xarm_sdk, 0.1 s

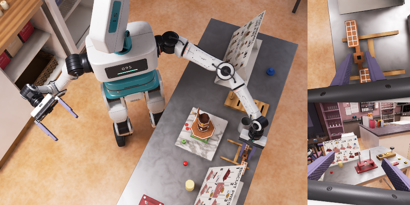R 350 -340 396, 82 56 -16, 51 -82 -26, 128. L 591 506 32, 26 -21 -94, -63 -78 0, 36. Base. Camera 1041 12 1725, -47 5 -88, 23 97 -7
right.set_servo_cartesian([350.0, -339.8, 395.8, -120.8, -72.0, -26.2])
right.set_gripper_position(850)
left.set_servo_cartesian([590.6, 505.7, 31.8, -179.9, -19.5, -39.0])
left.set_gripper_position(239)
base.move(0.0, 0.0, 0.0)

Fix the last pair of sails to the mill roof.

right.set_servo_cartesian([350.2, -339.7, 395.8, -120.8, -72.0, -26.2])
left.set_servo_cartesian([590.6, 505.7, 31.8, -180.0, -19.5, -39.0])
left.set_gripper_position(219)
base.move(-0.2, 0.0, 0.0)
